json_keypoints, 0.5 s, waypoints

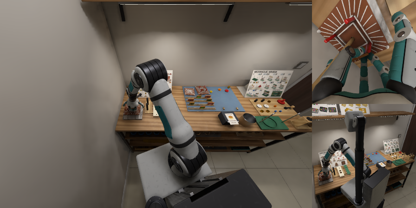R 616 160 976, 12 11 -99, -94 34 -8, 4, tips 0 -9 147, 89 -29 145, 6 9 147, -6 8 147, -89 -29 145. Base. Camera 14 162 1761, 58 -22 -78, -35 -94 0
{"arm": {"points": [600.6, 147.6, 1094.9, 626.5, 156.2, 977.4, 604.5, 164.3, 975.5], "thumb": [0.0, -9.1, 146.7], "index": [89.3, -28.7, 144.7], "middle": [6.3, 8.6, 146.6], "ring": [-5.7, 7.7, 146.7], "little": [-89.3, -28.7, 144.7]}, "base": [0.0, 0.0, 0.000]}

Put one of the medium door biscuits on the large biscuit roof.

{"arm": {"points": [600.5, 147.7, 1094.6, 627.7, 155.9, 977.3, 603.1, 164.9, 975.1], "thumb": [0.0, -10.1, 146.7], "index": [90.2, -28.9, 144.7], "middle": [7.1, 10.4, 146.5], "ring": [-5.7, 8.7, 146.7], "little": [-90.2, -29.0, 144.7]}, "base": [0.0, -0.2, 0.000]}
